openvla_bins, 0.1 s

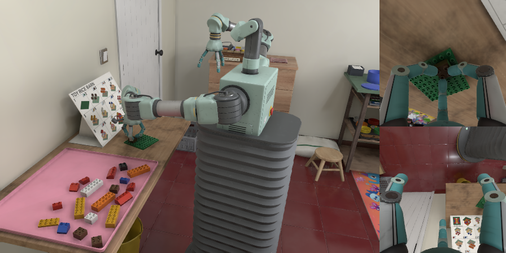R 132 -336 1775, -3 90 43, -70 29 -65, 142, tips 0 -82 147, 71 41 147, -71 41 147. L -290 60 1625, -3 90 43, -85 -25 46, 23, tips 0 20 132, 17 -10 132, -16 -10 131. Base. Camera 777, 3 -91 -42

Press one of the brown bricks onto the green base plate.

128 128 128 128 128 128 255 128 128 128 128 128 128 128 128 128 128 129 129 128 128 128 14 128 128 128 128 128 128 128 128 128 128 128 128
